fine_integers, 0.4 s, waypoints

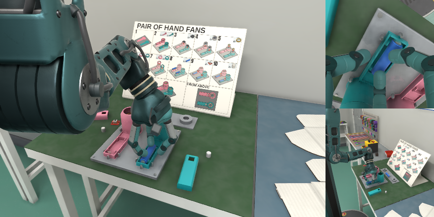R 258 69 45, -1 0 -100, -43 90 0, 29, tips 0 -23 152, 20 11 151, -19 11 151. Base. Camera -22 -266 422, 59 62 -51, 72 -69 0
25759,6934,4466,6975,-30519,-7,2852,0,-2320,15226,1973,1139,15109,-1880,1085,15076,0,0,0

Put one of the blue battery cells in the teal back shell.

25867,7319,6320,6937,-30469,128,3553,0,-2357,15197,2273,1339,15411,-2435,1388,15447,14,-1,-2
